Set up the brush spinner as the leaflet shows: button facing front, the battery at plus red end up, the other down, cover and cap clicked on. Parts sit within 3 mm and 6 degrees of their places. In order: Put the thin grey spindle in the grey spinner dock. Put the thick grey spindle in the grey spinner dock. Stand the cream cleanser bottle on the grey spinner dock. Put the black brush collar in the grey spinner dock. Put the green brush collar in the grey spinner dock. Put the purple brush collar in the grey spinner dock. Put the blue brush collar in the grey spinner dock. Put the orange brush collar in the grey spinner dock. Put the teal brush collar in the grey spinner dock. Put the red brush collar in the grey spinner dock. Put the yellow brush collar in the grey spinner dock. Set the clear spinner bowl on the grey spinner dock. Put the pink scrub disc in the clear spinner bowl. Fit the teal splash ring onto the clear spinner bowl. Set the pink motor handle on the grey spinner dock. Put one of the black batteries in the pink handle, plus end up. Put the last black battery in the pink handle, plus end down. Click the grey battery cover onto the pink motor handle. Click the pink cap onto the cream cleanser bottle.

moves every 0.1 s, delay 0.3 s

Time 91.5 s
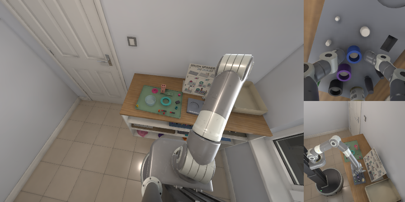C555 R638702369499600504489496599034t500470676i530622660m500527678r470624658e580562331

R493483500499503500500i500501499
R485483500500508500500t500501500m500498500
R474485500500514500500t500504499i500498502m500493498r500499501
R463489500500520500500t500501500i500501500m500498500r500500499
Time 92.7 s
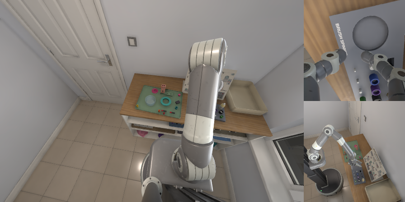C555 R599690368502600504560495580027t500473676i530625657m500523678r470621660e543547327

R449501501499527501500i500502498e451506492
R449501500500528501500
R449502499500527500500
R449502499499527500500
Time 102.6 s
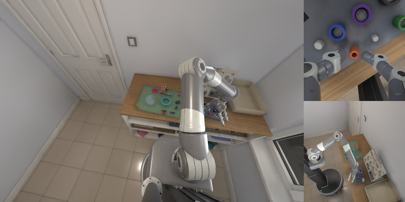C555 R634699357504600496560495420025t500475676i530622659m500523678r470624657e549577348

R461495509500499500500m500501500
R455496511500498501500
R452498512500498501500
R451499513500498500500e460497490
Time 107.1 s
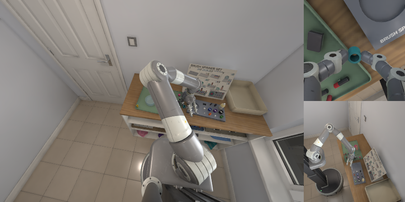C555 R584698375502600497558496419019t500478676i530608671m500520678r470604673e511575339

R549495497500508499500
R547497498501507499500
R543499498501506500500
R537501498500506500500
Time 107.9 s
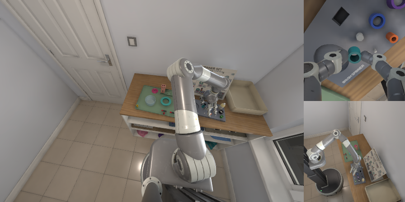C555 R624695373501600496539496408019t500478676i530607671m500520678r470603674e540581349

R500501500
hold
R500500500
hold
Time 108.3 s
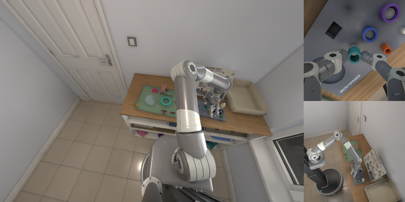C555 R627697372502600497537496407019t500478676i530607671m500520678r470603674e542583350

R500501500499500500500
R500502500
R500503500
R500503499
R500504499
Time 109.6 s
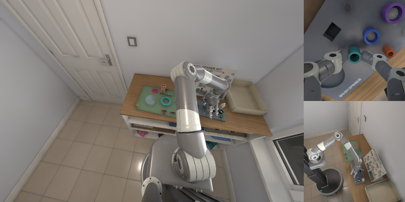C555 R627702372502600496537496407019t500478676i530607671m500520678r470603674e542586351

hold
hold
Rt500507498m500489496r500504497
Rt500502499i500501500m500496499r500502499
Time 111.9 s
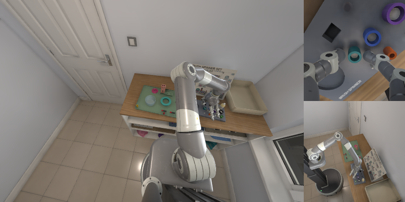C555 R627701372502600496537496407031t500472676i530623658m500526678r470623659e541585351

R469486497500492500500t500503500i500502498m500497500
R458489495500489500500t500503499i500501499m500495499
R451491494499487500500t500501500i500502498m500501500r500503497
R449493494499487500500i500503497m500501500r500504496e460482481
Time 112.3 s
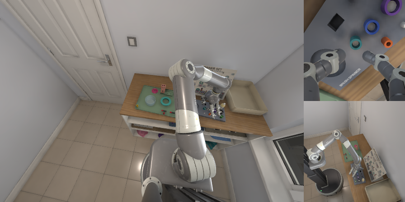C555 R621693371502600496543496410026t500473676i530623659m500523678r470622660e534577347

R448495494499487500500e461484479
R448497494499487500500r500505496e464485477
R448499494499487501500i500504496r500503497e466486476
R448500494500486501500r500504496
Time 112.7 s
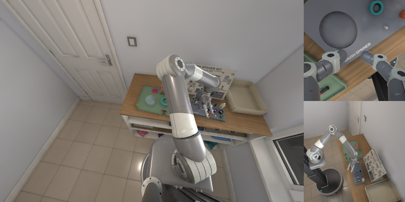C555 R599690369503600497559495420025t500475675i530622660m500523678r470621660e517568338

R448501494500486500500r500501499
R448502493499487500500
R449503494499487501500
R449504494500487501500
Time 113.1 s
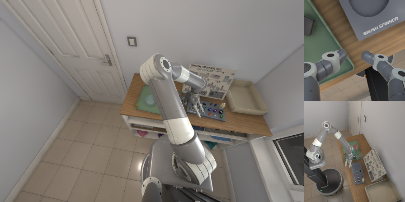C555 R576689366504600498575495434025t500475675i530622659m500523678r470624657e502562326

R449505493500487500500e474497473
R450507494499487500500
R454510495499488500500
R463512496500490501500
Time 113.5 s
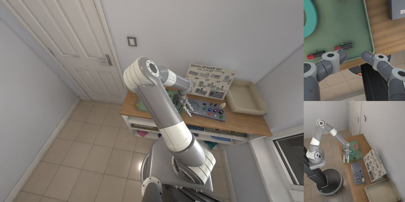C555 R553691363505600498587495451025t500475675i530622659m500523678r470625657e490559313

R471512496500493501500
R482511498500496501500
R491510499500497500500
R497506500
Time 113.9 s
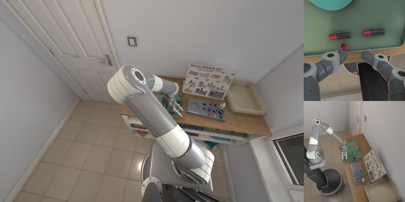C555 R534695361505600498594495466025t500475675i530622659m500523678r470625657e483560306

hold
hold
hold
R501503500
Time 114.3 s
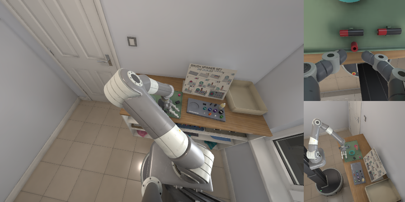C555 R530699360505600498595494470025t500475675i530622659m500523678r470625657e482561306

R502506500
R502509500
R502512499
R502512499
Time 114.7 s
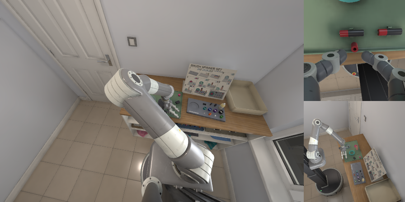C555 R531700360505600498595495470025t500475675i530622659m500523678r470625657e482562307

R501509500t500503500i500503497m500497500
R500506500t500504500m500496500
R500504500
R500502500t500504500i500503497m500496500
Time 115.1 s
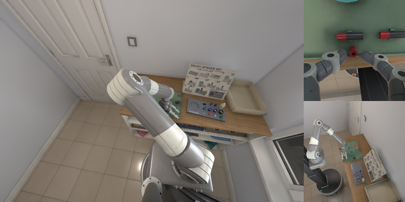C555 R531705360505600498595495470024t500475675i530622659m500523678r470625657e482565310

R500501500t500504500m500496500
Rt500504500m500496500
Rt500504500m500496500
Rt500504500m500496500
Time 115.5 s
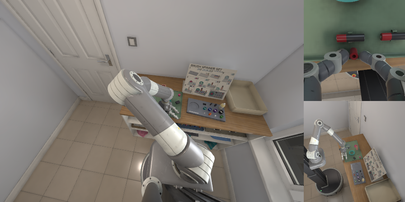C555 R531706360505600498595495470015t500479675i530621660m500518678r470625657e482566311

Rt500502499i500503497m500496498r500499501
Rt500505498i500500499m500490496r500494505
R501494500t500508497i500496503m500486494r500493506
R503488500500501501500t500508497i500494505r500493506
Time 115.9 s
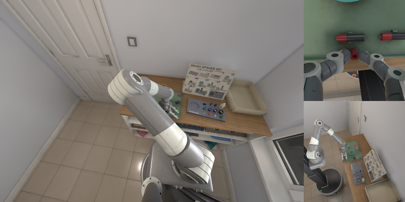C555 R531706360505600498595495470011t500482676i530621661m500516678r470625657e482566311

R511484499500502501500t500509497i500494504m500486495r500492506
R522482500500504500500i500496503r500492506e509491501
R534483500500507500500i500497502r500492506e513493507
R543485500500508500500i500495503r500492505
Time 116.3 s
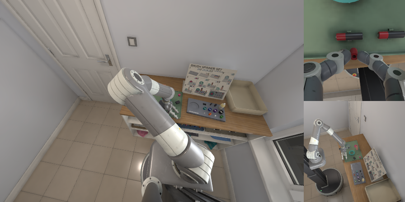C555 R533702360504600498595495468009t500482675i530612667m500514677r470617664e484562310

R549487500500509500500i500497502r500492505
R552489500500510500500i500497502
R552491500499510500500i500496502r500494503
R552492500499510499500i500498501r500495503
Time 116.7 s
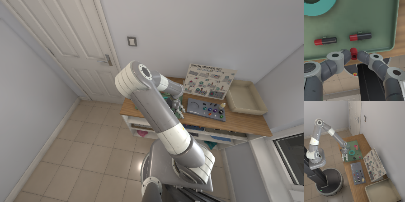C555 R551695360504600498590496457009t500482675i530607671m500514678r470607671e492559315

R553493500500510499500
R553494499500510499500i500497501r500496502e530508524
R554496499500510499500e529510524
R553498500500510499500e532511523
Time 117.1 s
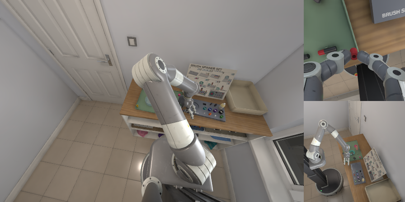C555 R575691360504600497582495443009t500482675i530605672m500514678r470601674e505559326

R553499500500511500500i500495502r500498500e535512522
R552500500500510500500i500495502r500498501e536514521
R550503500501510499500i500495502r500497501
R547506500501509499500
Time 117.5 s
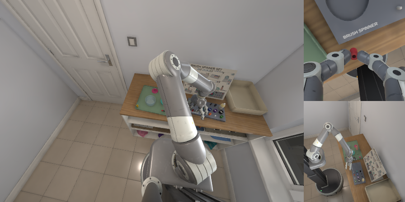C555 R599690360503600496572495431009t500482675i530600674m500514678r470597675e520564336

R539509500500507499500
R530511500500506499500
R517512500
R507511499501501500500
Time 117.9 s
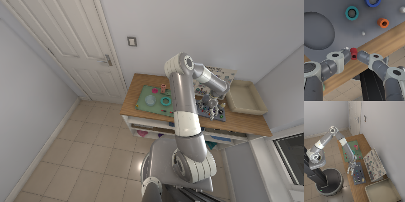C555 R619693360503600495562495422009t500482675i530596676m500515678r470594676e535571344

R501506500
hold
R499500500500500499500
hold
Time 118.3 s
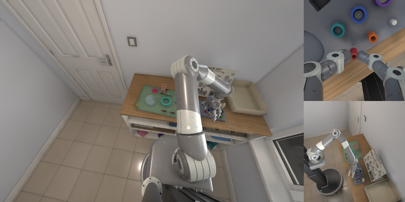C555 R624697360503600496559495420009t500482675i530596676m500515678r470594676e540575346

hold
R500501500
R500502500
R500502500499500499500
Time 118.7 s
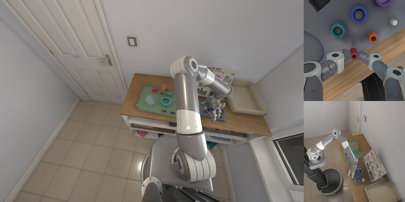C555 R624697360504600496559495420009t500482675i530596676m500515678r470594676e540575346

R500502500
R500503500500500500500
R500504500
R501505500
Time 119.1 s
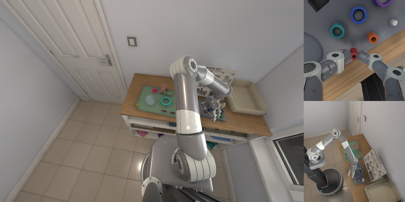C555 R624698360504600495559493420009t500482675i530596676m500515678r470594676e539576347

R500505500
R500504500
R500504499
R500504500
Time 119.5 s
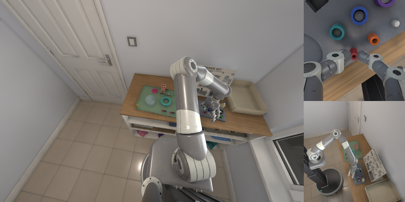C555 R624700360504600495559494420009t500482675i530596676m500515678r470594676e540577347

R500504500
hold
hold
Rt500507497m500490496
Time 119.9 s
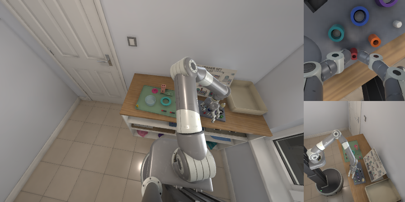C555 R624702360504600495559494420009t500482675i530596676m500514678r470594676e540578348

Rt500502499m500497499
Rt500499500m500501500
Rt500498500m500502500
Rt500497500m500503500
Rt500496500m500504500
Rt500496500
Rt500498500i500511495m500503500r500511494
Rt500499500i500517491m500502500r500519489
Rt500499500i500517490r500523487
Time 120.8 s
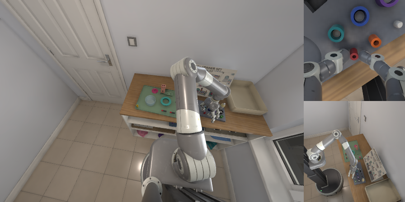C555 R624702360504600495559494420017t500479676i530596676m500519678r470594676e540578348

Ri500516489r500519488
Ri500514490r500512491
Ri500510492r500507494
Ri500506495
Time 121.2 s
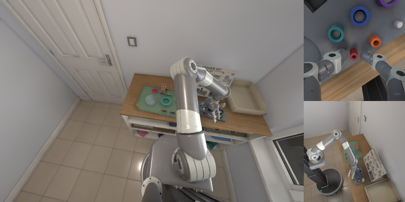C555 R624702360504600495559494420021t500477676i530612667m500521678r470614665e540578348

hold
R500499500i500504496
R500494500i500502498r500501499
R499488500t500496500m500505500
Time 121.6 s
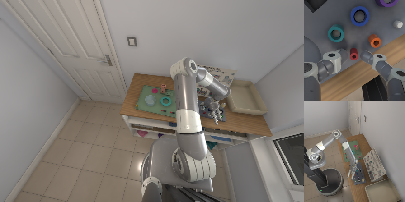C555 R624702360504600495559494420021t500476676i530622660m500521678r470623658e540578348

R493485501500496500500i500503497
R486484502500491500500m500504500e485486492
R476485503499486500500
R466487504499480499500
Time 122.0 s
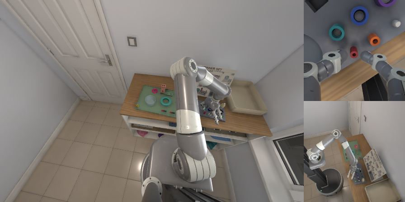C555 R623699360504600495560494420025t500475676i530622659m500523678r470624657e538575346

R458490506499476499500
R453491506499473499500
R452492506499472499500
R452493506499472499500
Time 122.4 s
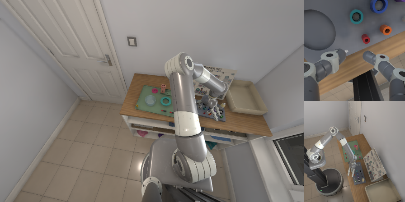C555 R611692362506600496578493438030t500473676i530623659m500526678r470625657e527566339

R452495506499472499500
R452496507499472499500e476484476
R452496507499472499500e479486476
R452497506500472500500e483485475
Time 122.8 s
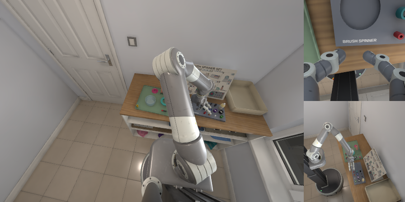C555 R590689365510600499597490477030t500473676i530623659m500526678r470625657e515556328

R452497506500472500500e487486476
R453497506500472499500
R452498507500472499500
R452499506500472499500
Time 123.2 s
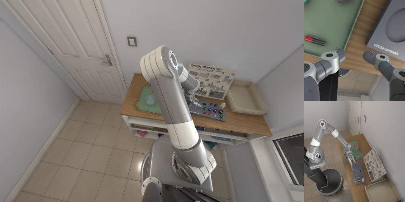C555 R568687367511599503597489521030t500473676i530623659m500526678r470625657e507549317

R453499506501472499500
R453499506501472500500
R453499506501472500500
R452500506501472500500
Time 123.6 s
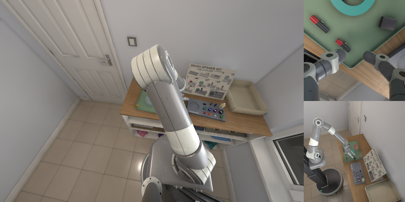C555 R547687370511599508578487561030t500473676i530623659m500526678r470625657e503544307

R453501506501472500500e495498492
R453501506501472500500e495499494
R453502506501473500500
R453502507501472500500
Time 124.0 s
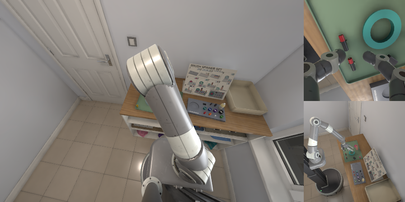C555 R525686373507599513544485589030t500473676i530623659m500526678r470625657e501542302

R453503506501472501500
R453504507501472501500
R454506507502472501500
R454507506502472501500
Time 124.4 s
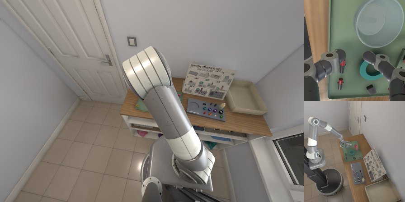C555 R504687376501599517502483599030t500473676i530623659m500526678r470625657e500543302

R455509506501473501500
R458511506501476501500
R465513506501480502500
R474515504501484502500e497513514
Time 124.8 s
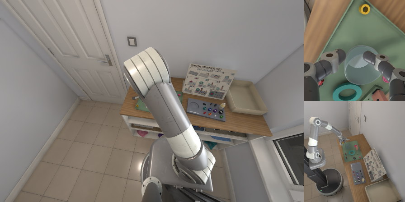C555 R483690379493598517460482590030t500473676i530623659m500526678r470625657e499546307

R485514502500490501500e497511511
R493512500500496501500e499508509
R498506501e501504505
hold
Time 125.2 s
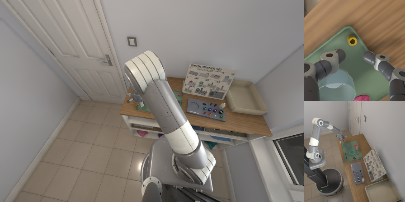C555 R468697380487598515435480574030t500473676i530623659m500526678r470625657e497552312

R501500500500500500500
R501500500
hold
hold
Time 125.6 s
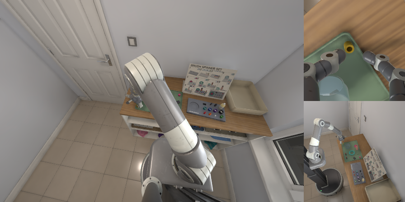C555 R467699381486598515434480573030t500473676i530623659m500526678r470625657e497553313

hold
R501503499500497500500
R501506499500494500500
R502509499500492500500
R501511498500491500500
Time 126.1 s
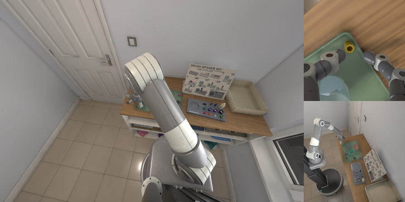C555 R467699381486598515434480572030t500473676i530623659m500526678r470625657e497553314

R501512498500494500500
R501510500t500504500i500502498m500496500
R500506500t500505500m500495500
R500504500m500495500
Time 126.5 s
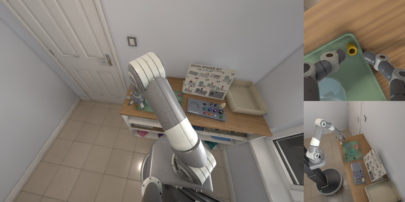C555 R468703380485598513426480564030t500473676i530623659m500526678r470625657e500555318

Rt500505500m500495500
R501501500t500505500m500495500
Rm500495500
Rt500505500m500495500
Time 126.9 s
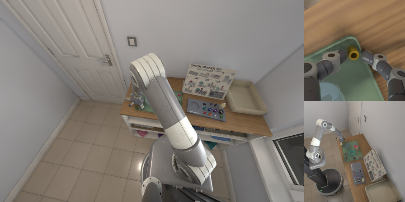C555 R468706380485598513425480563021t500477676i530622660m500521678r470625657e499557320

Rt500501499m500496498
R500501500500500500500t500504498i500501499m500490496r500496504
Rt500508497i500496503m500485494r500493506
R500495499t500509496i500493506r500493506
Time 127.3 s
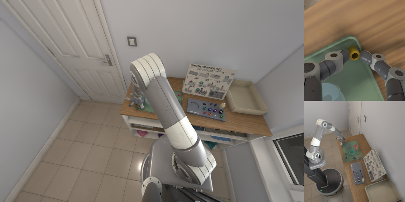C555 R468706380485598513425480563016t500480676i530622660m500519679r470625657e500557320

R502487499i500492506m500486495r500492506
R506478499t500509497i500494504r500492506
R512473498i500495503r500492506
R523470497500501500500i500494504r500492505
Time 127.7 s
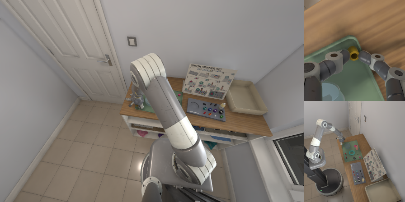C555 R468705380485598513425480563013t500480675i530615665m500517678r470618662e500555318

R534471495500502500500i500493504r500492505
R543475493i500493504r500492505
R548481492499502500500r500492505
R550485493499502500500i500495502
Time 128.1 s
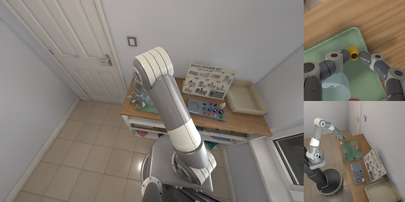C555 R476692379485598514426479564013t500480675i530608670m500517678r470609669e509545312

R550488493500502500500e527485492
R551491492500502500500i500495502r500499500e526487492
R552493491499502500500i500495502
R553495491499502500500
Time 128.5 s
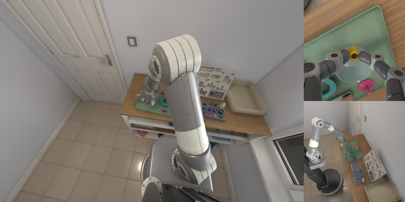C555 R500684375484598515428479566013t500481675i530600674m500517678r470600675e523536308

R553496492r500497501
R552497492500502499500
R551498492500503499500
R552499492r500497501
